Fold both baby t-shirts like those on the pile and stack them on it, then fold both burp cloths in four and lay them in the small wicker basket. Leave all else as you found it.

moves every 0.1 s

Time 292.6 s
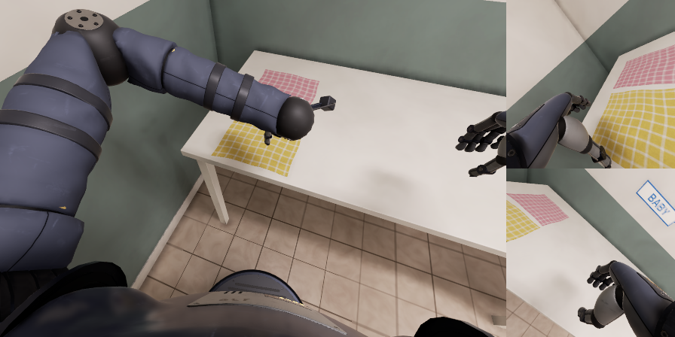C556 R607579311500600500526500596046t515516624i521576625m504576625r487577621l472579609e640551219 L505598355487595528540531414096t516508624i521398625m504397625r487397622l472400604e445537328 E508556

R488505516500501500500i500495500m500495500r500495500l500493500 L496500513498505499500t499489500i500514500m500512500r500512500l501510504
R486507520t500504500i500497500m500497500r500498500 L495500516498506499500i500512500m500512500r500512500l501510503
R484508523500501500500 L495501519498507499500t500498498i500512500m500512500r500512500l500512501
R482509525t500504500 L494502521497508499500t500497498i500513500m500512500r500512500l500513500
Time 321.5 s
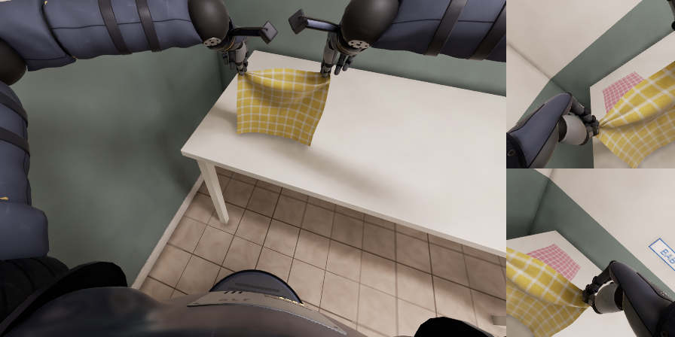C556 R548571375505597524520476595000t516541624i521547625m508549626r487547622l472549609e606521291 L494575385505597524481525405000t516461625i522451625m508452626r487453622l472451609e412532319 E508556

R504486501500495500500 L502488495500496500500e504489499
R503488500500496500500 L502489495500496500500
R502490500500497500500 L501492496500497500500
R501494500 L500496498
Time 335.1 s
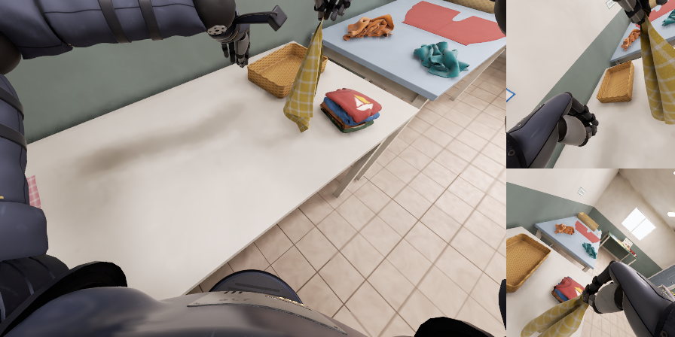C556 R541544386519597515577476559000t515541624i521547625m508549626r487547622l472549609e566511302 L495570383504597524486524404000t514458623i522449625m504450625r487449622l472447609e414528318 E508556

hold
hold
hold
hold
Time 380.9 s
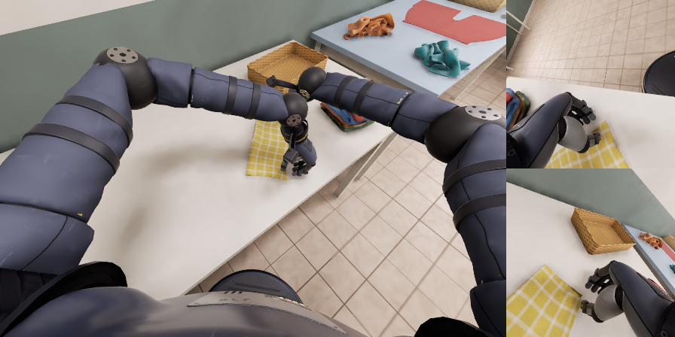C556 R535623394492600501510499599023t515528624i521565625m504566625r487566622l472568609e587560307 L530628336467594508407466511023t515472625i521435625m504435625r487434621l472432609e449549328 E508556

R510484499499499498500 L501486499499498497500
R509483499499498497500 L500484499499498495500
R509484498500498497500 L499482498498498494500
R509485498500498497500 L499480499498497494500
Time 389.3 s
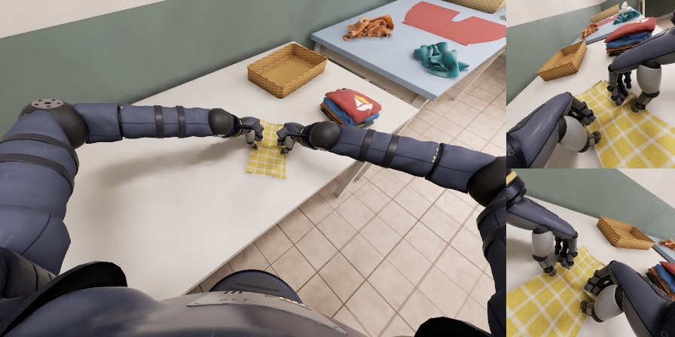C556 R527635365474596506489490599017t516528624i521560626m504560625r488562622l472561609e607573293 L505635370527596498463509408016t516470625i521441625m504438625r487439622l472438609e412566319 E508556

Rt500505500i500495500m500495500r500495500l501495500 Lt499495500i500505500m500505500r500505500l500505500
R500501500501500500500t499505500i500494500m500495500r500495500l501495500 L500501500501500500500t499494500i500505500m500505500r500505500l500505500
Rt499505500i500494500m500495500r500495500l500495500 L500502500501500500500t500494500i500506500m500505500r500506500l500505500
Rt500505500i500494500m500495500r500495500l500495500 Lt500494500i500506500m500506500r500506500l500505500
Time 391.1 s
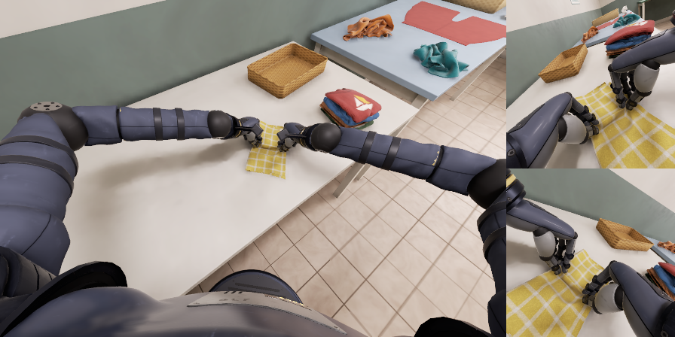C556 R527634365473596508489488599000t515538625i522549625m507551626r488547622l472549609e608574292 L505635370528596501463511408000t515461625i522448626m505448626r487453622l472451609e411567319 E508556

R500495500 L500495500499500500500e500491502
R500491500499500500500 L500491501499500500500t504466483i497520491m500510495e499493501
R500489500499500500500 L500489500499500501500t502474489i497515494m500508497
R500488500499500500500 L500488499499500501500t501481493i498512496m500506498
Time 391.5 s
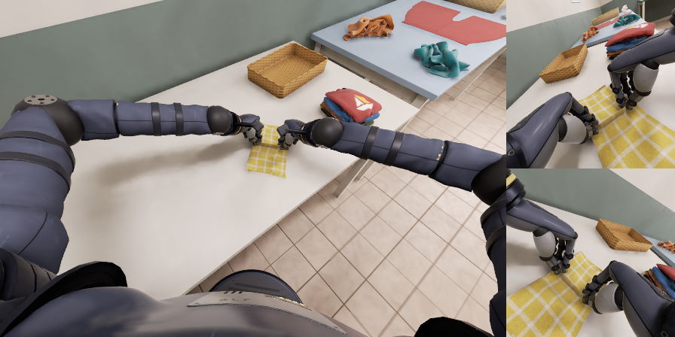C556 R527631365473596507489490599000t515538625i522549625m507551626r488547622l472549609e608571292 L505631369528596499463510408000t515460625i520448626m504449625r487453622l472451609e411564319 E508556

R500488500498500500500 L500488500498500501500
R500488500 L499488500i501513495
R500488500499500500500 L500488500499500500500
R500488500499500500500 L500489499499500500500
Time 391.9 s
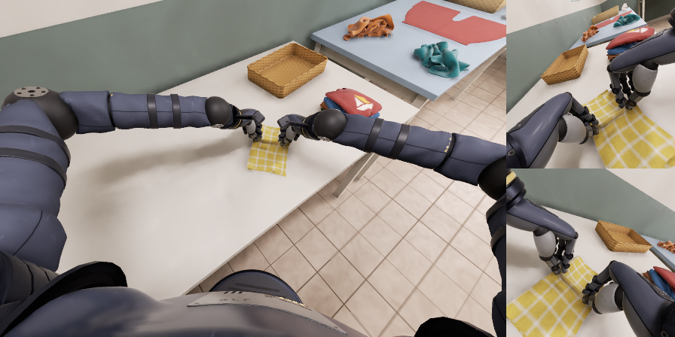C556 R527626365473596505490492599000t515538625i522549625m507551626r488547622l472549609e608568293 L505626369527596497463508408000t515461625i522448626m504449626r487453622l472451609e410560319 E508556

R500489500498500500500 L501489500499500501500
R500491500 L501491500499500501500
R500493501 L501493500
R500495500499500500500 L500494500499500500500
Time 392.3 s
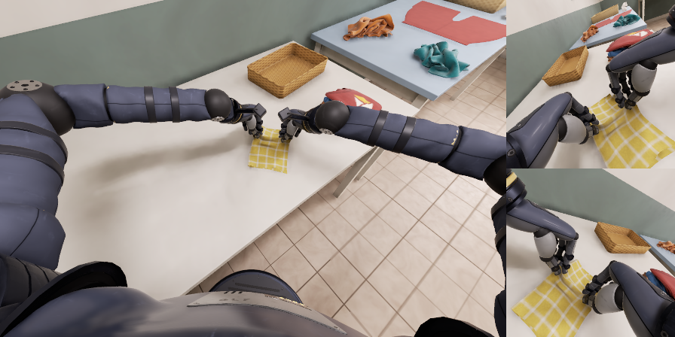C556 R527622365473596503490494599000t515538625i522549625m507551626r488547622l472549609e609565294 L505622369526596496463506407000t516461625i522448626m504449626r487453622l472451609e410558320 E508556

R499497500
hold
hold
hold
R500498500 L500498500
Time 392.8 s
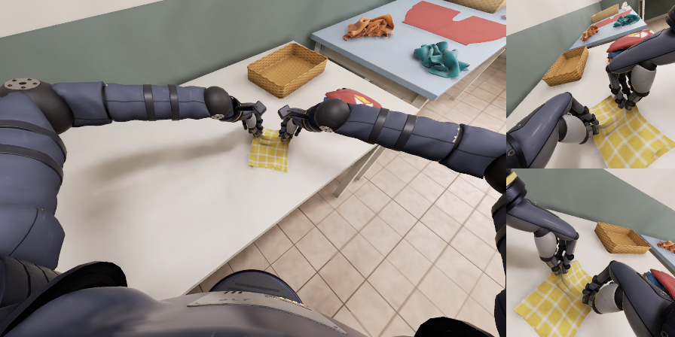C556 R526621365473596502490495599000t515538625i522549625m507551626r488547622l472549609e608565294 L505621369526596495463505407000t516461625i522448626m504449626r487453622l472451609e410557320 E508556

R500496500 L500496499
R500494500 L500494499e499494500
R500493500 L500493500e499494500
R500492499501500500500 L500492500e499494500
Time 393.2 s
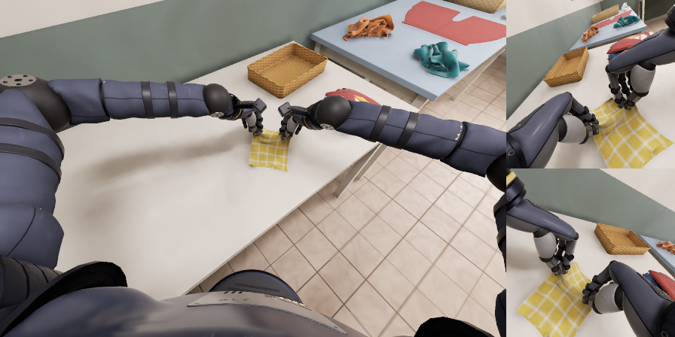C556 R526619365473596502490495599000t515538625i522549625m507551626r488547622l472549609e609564294 L505619369526596495463505407000t516461625i522448626m504449626r487453622l472451609e410555320 E508556

R501491499 L500491499501500500500
R501489500 L500489499
R500487500 L500487500
R499486500 L500486500
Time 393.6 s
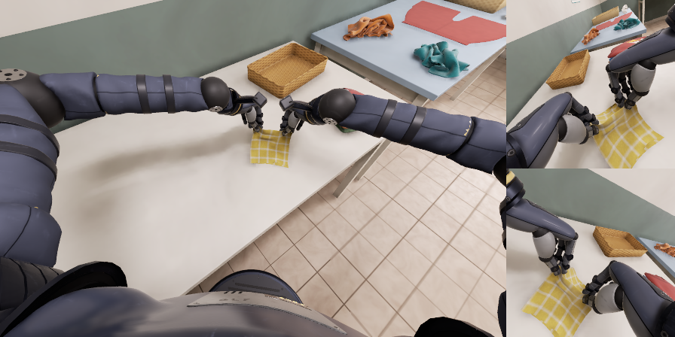C556 R527614365473596503490494599000t515538625i522549625m507551626r488547622l472549609e609561294 L505614369526596496463506407000t516461625i522448626m504449626r487453622l472451609e409553320 E508556

R500485500 L500485500
R500484500501500500500 L500484500
R500482500 L500482499501500499500
R500481500 L500481499
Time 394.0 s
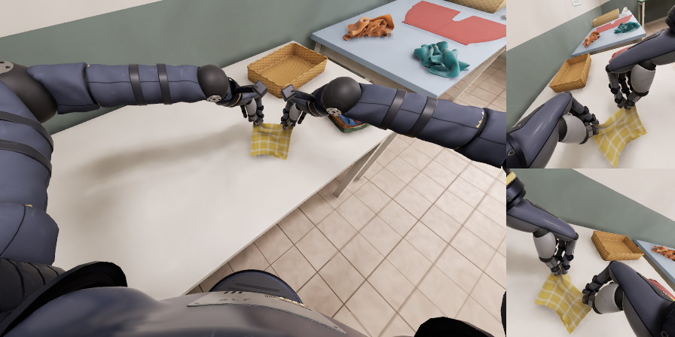C556 R526607365473596504490493599000t515538625i522549625m507551626r488547622l472549609e610558294 L505607369527596497463507407000t516461625i522448626m504449626r487453622l472451609e408550319 E508556

R500480500 L500480500500500500500e499486499
R501479500e500486501 L501479500
R502479501 L502478500
R502477502 L502478501
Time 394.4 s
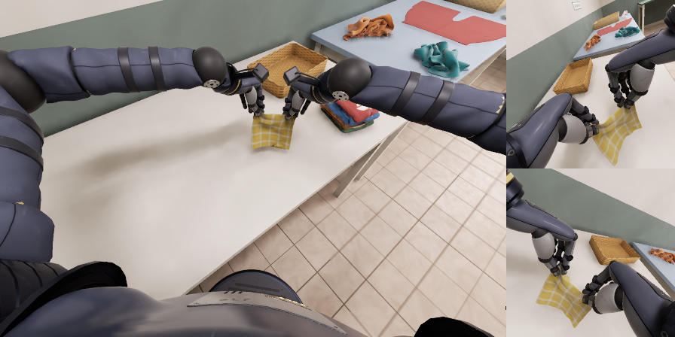C556 R527598365473596504490493599000t515538625i522549625m507551626r488547622l472549609e610553294 L506598369527596497463507407000t516461625i522448626m504449626r487453622l472451609e408544319 E508556

R503477503 L502478503
R504477504 L504476504
R505477504 L505477503
R505477503 L505477503
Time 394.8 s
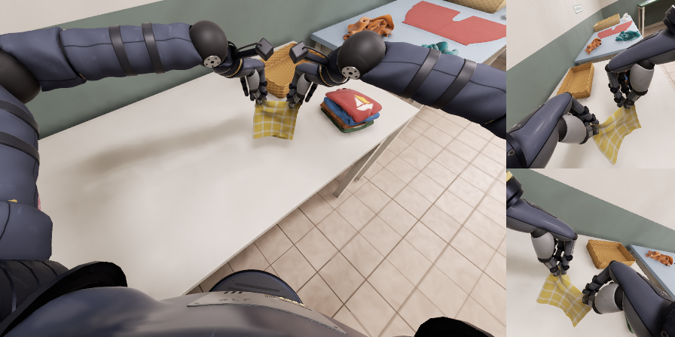C556 R529588367473596504490493599000t515538625i522549625m507551626r488547622l472549609e611548294 L507588370527596497463507407000t516461625i522448626m504449626r487453622l472451609e410540319 E508556

R504477504 L505478503
R504480504 L504479504
R504481504 L504480504
R504483504 L504483503e505489500
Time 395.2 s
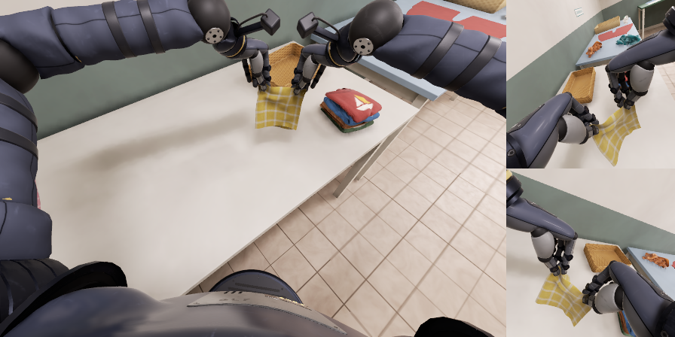C556 R530578369473596504490493599000t515538625i522549625m507551626r488547622l472549609e611544294 L509578372527596497463507407000t516461625i522448626m504449626r487453622l472451609e412536320 E508556

R504484503 L504485503
R503487502 L503487502
R502489502 L502489502
L501494501
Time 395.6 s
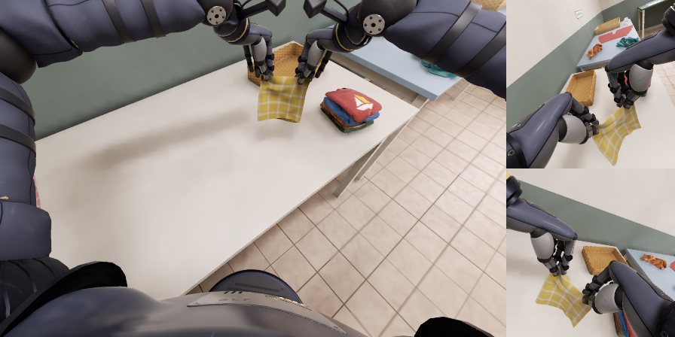C556 R532572370473596504490493599000t515538625i522549625m507551626r488547622l472549609e610541294 L511572373527596497463507407000t516461625i522448626m504449626r487453622l472451609e414532320 E508556

R500498500
hold
hold
hold
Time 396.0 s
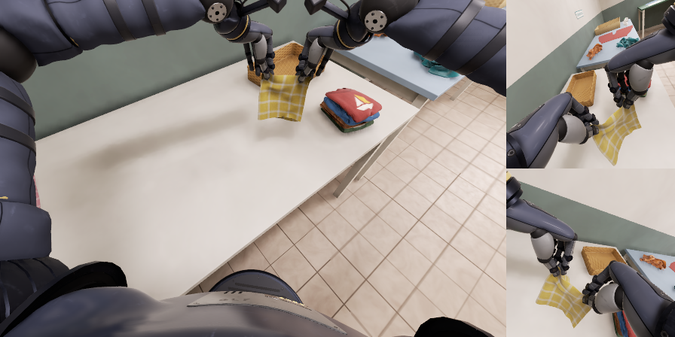C556 R532572370473596504490493599000t515538625i522549625m507551626r488547622l472549609e610541294 L511572373527596497463507407000t516461625i522448626m504449626r487453622l472451609e414532320 E508556

hold
hold
hold
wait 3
B500500495
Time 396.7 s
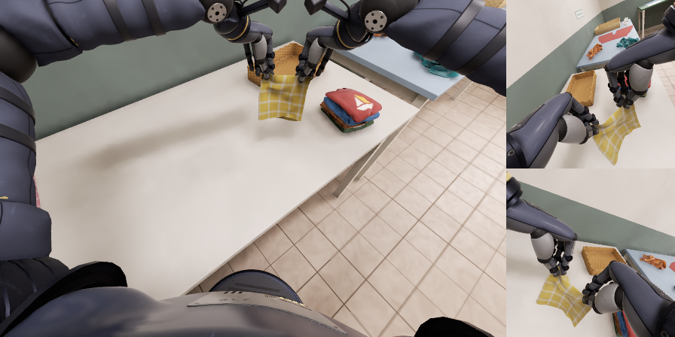C556 R532572370473596504490493599000t515538625i522549625m507551626r488547622l472549609e610541294 L511572373527596497463507407000t516461625i522448626m504449626r487453622l472451609e414532320 E508556

B500500486
B500500473
R503500500 B500500462
L503499499 B500500451
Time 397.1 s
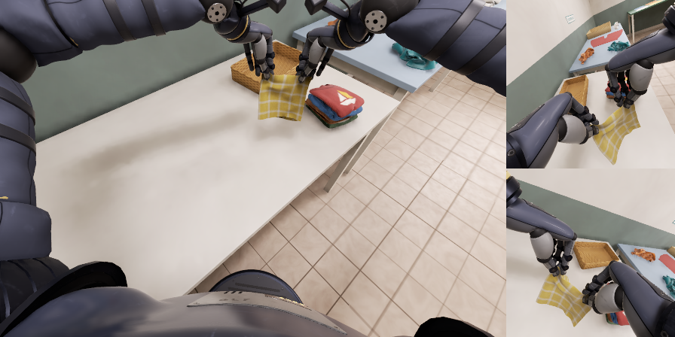C556 R532572370474596504490493599000t515538625i522549625m507551626r488547622l472549609e609541296 L511572373527596497463507407000t516461625i522448626m504449626r487453622l472451609e413532318 E508556

B500500443
R501499499 B500500436
L501500500 B500500431
B500500426
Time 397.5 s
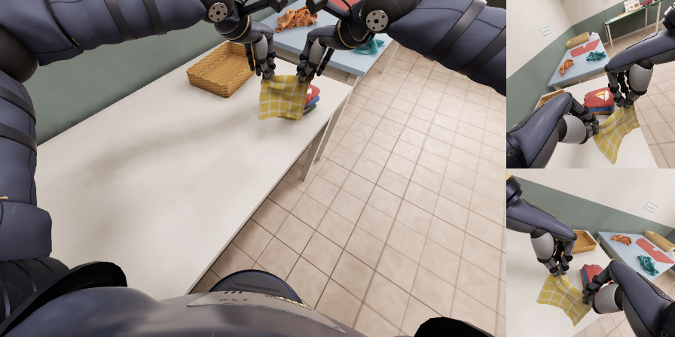C556 R532572370473596504490493599000t515538625i522549625m507551626r488547622l472549609e608541296 L511572373527596497463507407000t515460625i522448626m504449626r487453622l472451609e412532317 E508556

R501500499 B500500424
B500500424
B500500427
B500500430
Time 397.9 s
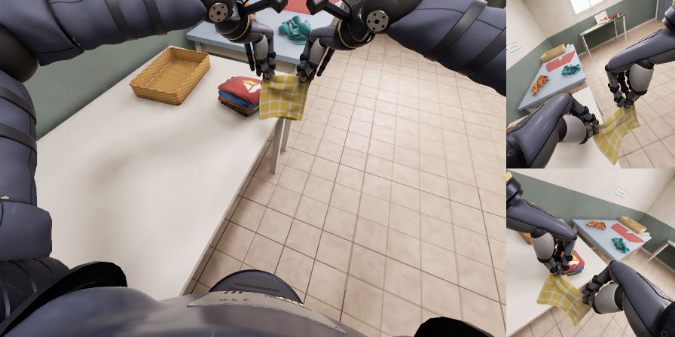C556 R532572370473596504490493599000t515538625i522549625m507551626r488547622l472549609e608541296 L511572373527596497463507407000t515460625i522448626m504449626r487453622l472451609e412532318 E508556

B500500436
B500500443
B500500452
R499499500 B500500462
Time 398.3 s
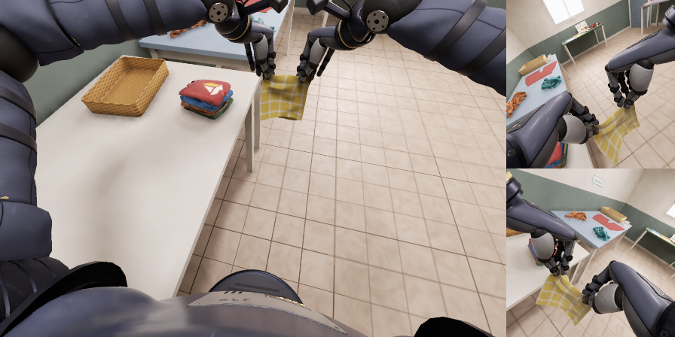C556 R532572370473596504490493599000t515538625i522549625m507551626r488547622l472549609e609541295 L511572373526596497463507407000t515460625i522448626m504449626r487453622l472451609e413532319 E508556

R498499500 B500500473
L498500500 B500500485
R497500501 L497500500 B501500495
B506500500
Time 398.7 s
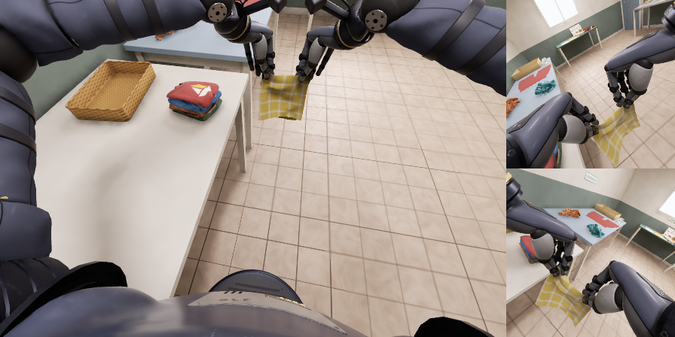C556 R532571370473596504490493599000t515538625i522549625m507551626r488547622l472549609e610541294 L511572373527596497463507407000t515460625i522448626m504449626r487453622l472451609e414532320 E508556

R499500500 B513500501
B520500501
B526500501
B533500500
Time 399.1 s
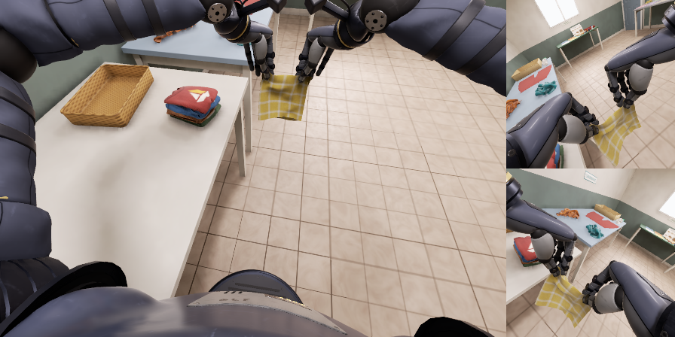C556 R532571370473596504490493599000t515538625i522549625m507551626r488547622l472549609e610541292 L511572373527596497463507407000t515460625i522448626m504449626r487453622l472451609e414532318 E508556

B540500500
B546500500
B550500501
B555500501
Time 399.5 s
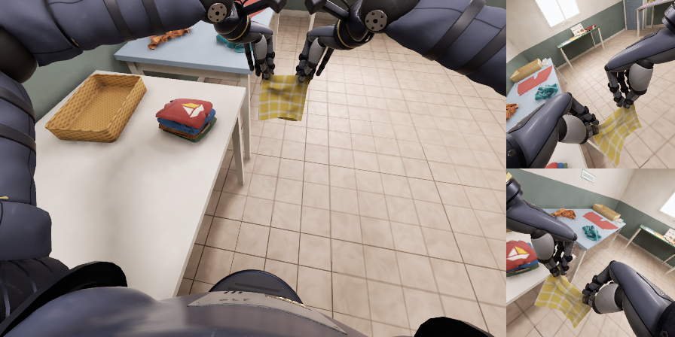C556 R532571370473596504490493599000t515538625i522549625m507551626r488547622l472549609e610541291 L511572373527596497463507407000t515460625i522448626m504449626r487453622l472451609e414532317 E508556

L500500500 B559500500
B563500500
B566500501
R500501501 B567500501
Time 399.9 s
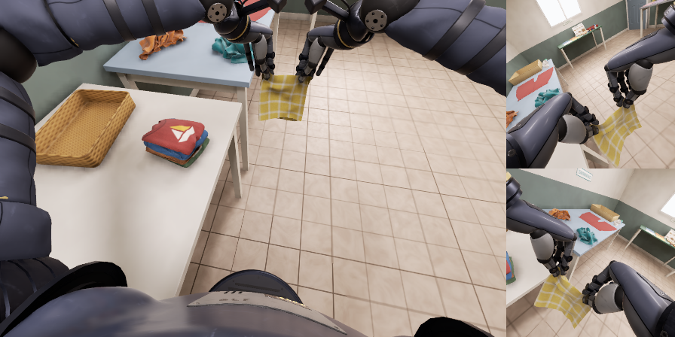C556 R532571370473596504490493599000t515538625i522549625m507551626r488547622l472549609e610541290 L511572373527596497463507407000t515460625i522448626m504449626r487453622l472451609e414532316 E508556

B568500501
B569500501
B569500501
B567500501
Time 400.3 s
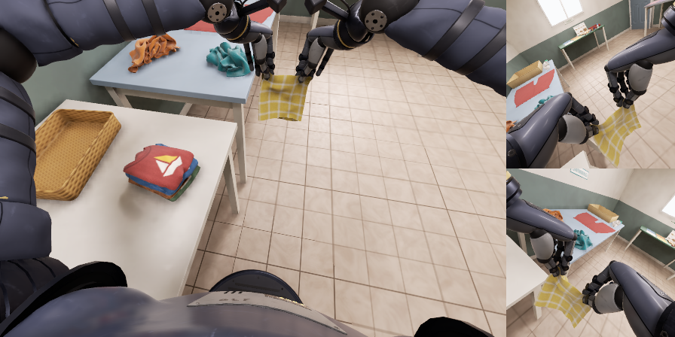C556 R532572370473596504490493599000t515538625i522549625m507551626r488547622l472549609e610541290 L511572373527596497463507407000t515460625i522448626m504449626r487453622l472451609e414532316 E508556

B565500500
B562500500
B559500501
B554500501
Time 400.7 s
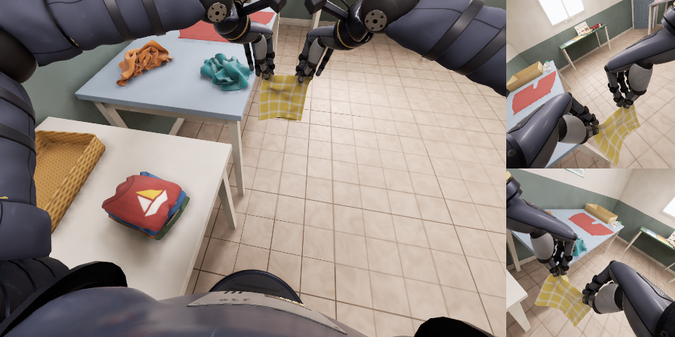C556 R532572370473596504490493599000t515538625i522549625m507551626r488547622l472549609e610541290 L511572373527596497463507407000t515460625i522448626m504449626r487453622l472451609e414532317 E508556

B550500500
B545500500
B539500501
B532500501
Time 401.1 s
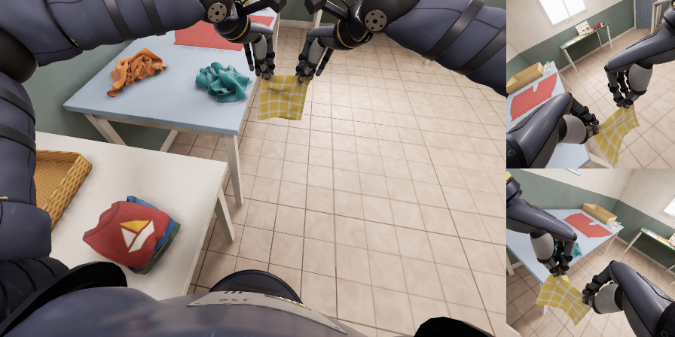C556 R532572370473596504490493599000t515538625i522549625m507551626r488547622l472549609e610541291 L511572373527596496463507407000t515460625i522448626m504449626r487453622l472451609e414532317 E508556

B525500500
B518500500
B512500500
hold
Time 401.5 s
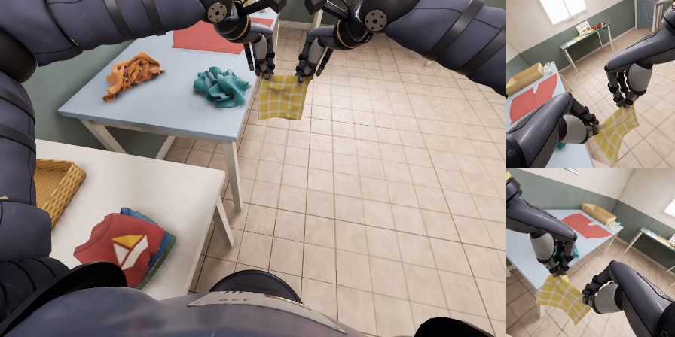C556 R532572370473596504490493599000t515538625i522549625m507551626r488547622l472549609e610541293 L511572373527596496463507407000t515460625i522448626m504449626r487453622l472451609e414532319 E508556

B501500503
B501500509
B502500517
B503500523
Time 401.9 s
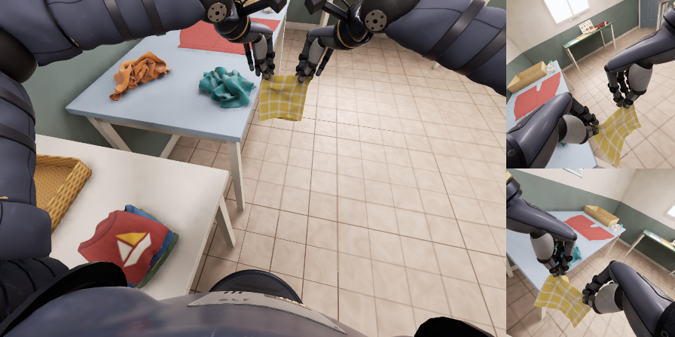C556 R532572370473596504490493599000t515538625i522549625m507551626r488547622l472549609e611541293 L511572373527596497463507407000t515460625i522448626m504449626r487453622l472451609e415532321 E508556

L498501502 B504500529
R499500500 B504500535
L499499499 B505500541
R498499499 B506500547
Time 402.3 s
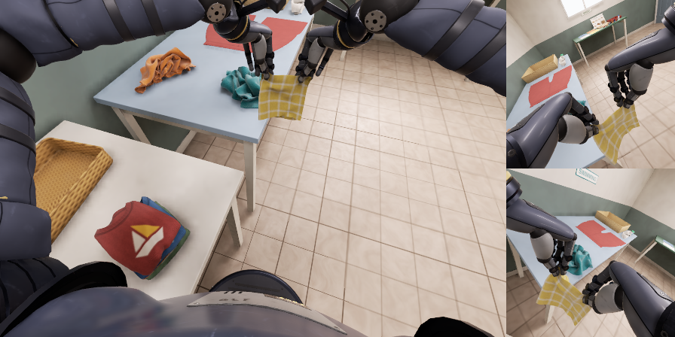C556 R532572370473596504490493599000t515539625i522549625m507551626r488547622l472549609e611541292 L511572373527596497463507407000t515460625i522448626m504449626r487453622l472451609e416532321 E508556

B507500553
R499500501 B508501557
L499500500 B509501561
L499500500 B509501565
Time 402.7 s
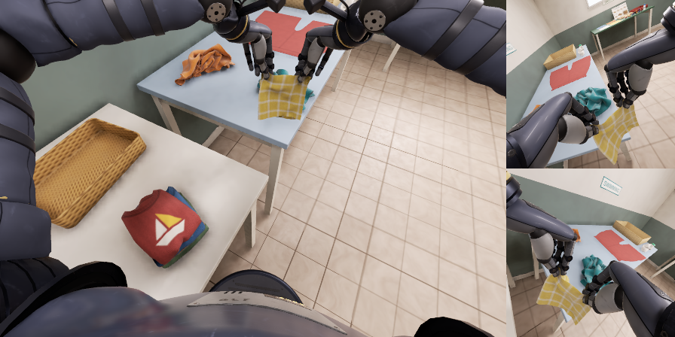C556 R531572370473596504490493599000t515539625i522549625m507551626r488547622l472549609e612541290 L510572373527596497463507407000t515460625i522448626m504449626r487453622l472451609e416532321 E508556

B509501569
B510501573
R499500500 B510501576
R499500500500499500500 L499500500 B511501578
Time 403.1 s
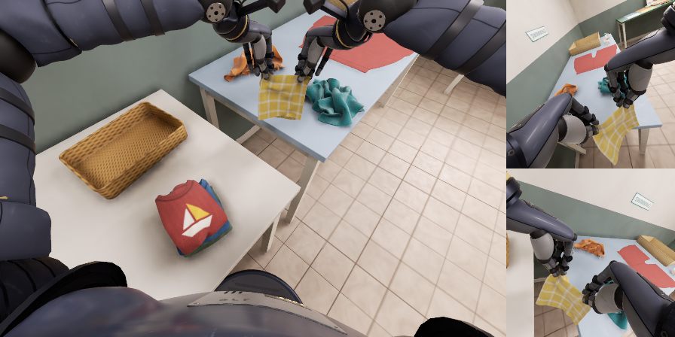C556 R531572370473596504489493599000t515539625i522549625m507551626r488547622l472549609e612541290 L510572373527596497463507407000t515460625i522448626m504449626r487453622l472451609e417532322 E508556

B511501580
B511501581
B511501582
L499499499 B511501583
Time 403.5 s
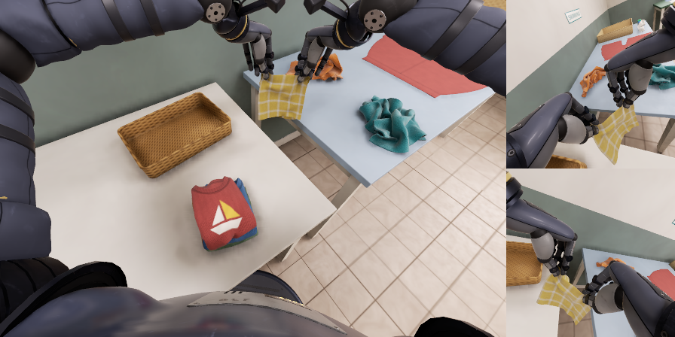C556 R531572370473596504489493599000t515539625i522549625m507551626r488547622l472549609e612541290 L510572373527596497463507407000t515460625i522448626m504449626r487453622l472451609e417532322 E508556

B511501583
B511501581
B511501580
B511501579
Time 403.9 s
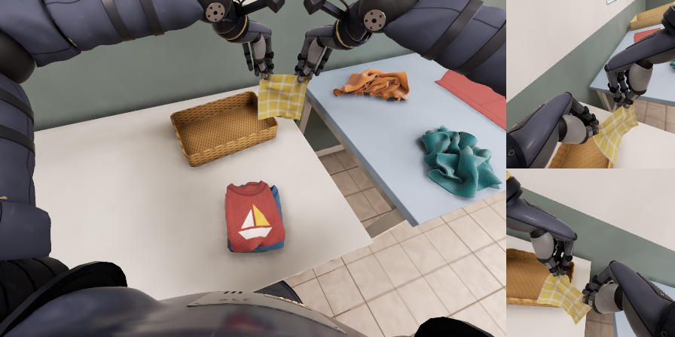C556 R531572370473596504489493599000t515539625i522549625m507551626r488547622l472549609e612541290 L510572373527596497463507407000t515460625i522448626m504449626r487453622l472451609e417532321 E508556

B510501576
B510501573
B510501570
B509501567
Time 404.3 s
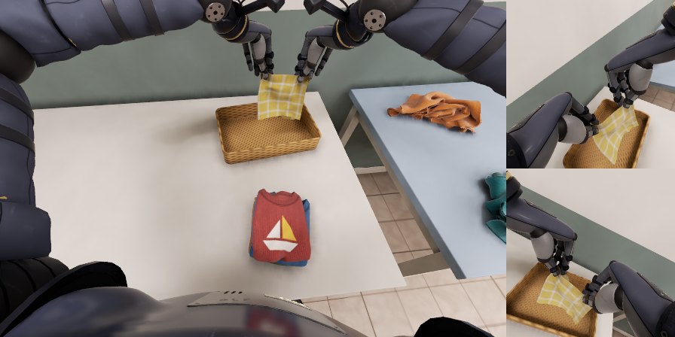C556 R531572370473596504489493599000t515539625i522549625m507551626r488547622l472549609e612541290 L510572373527596497463507407000t515460625i522448626m504449626r487453622l472451609e416532321 E508556

B508501562
B507501558
L501500499 B507501553
B507501548
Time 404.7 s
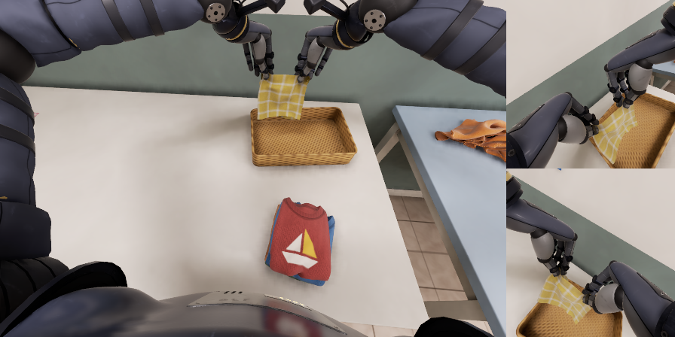C556 R531572370473596504489493599000t515539625i522549625m507551626r488547622l472549609e611541292 L510572373527596497463507407000t515460625i522448626m504449626r487453622l472451609e416532321 E508556

R501500500 L501500500 B506501542
B505501536
B504501530
R501499499 L501499499 B503501524
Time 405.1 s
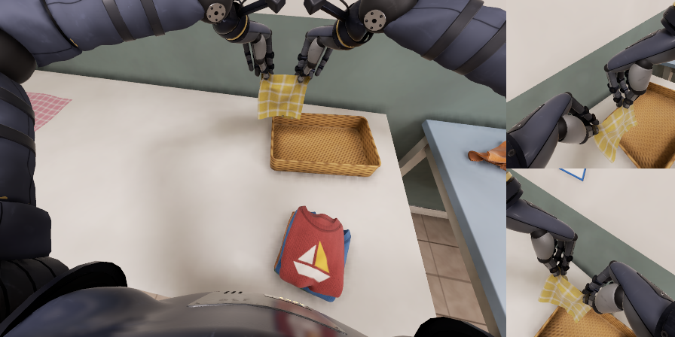C556 R532572370473596504489493599000t515539625i522549625m507551626r488547622l472549609e611541293 L511572373527596497463507407000t515460625i522448626m504449626r487453622l472451609e415532320 E508556

B502501518
R502500499500501500500 B501501511
B500501505
L501500499
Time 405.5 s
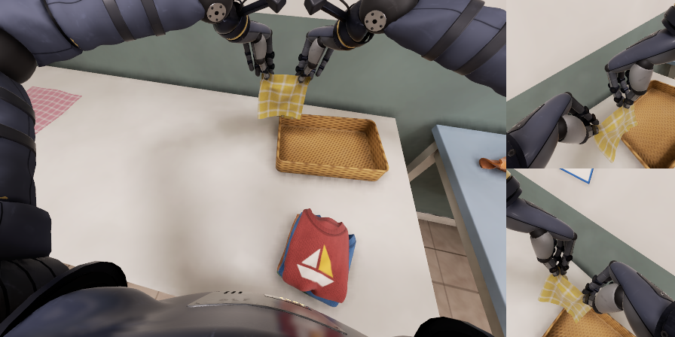C556 R532572370473596504490493599000t515539625i522549625m507551626r488547622l472549609e610541294 L511572373527596497463507407000t515460625i522448626m504449626r487453622l472451609e414532320 E508556

hold
hold
L500500500
hold
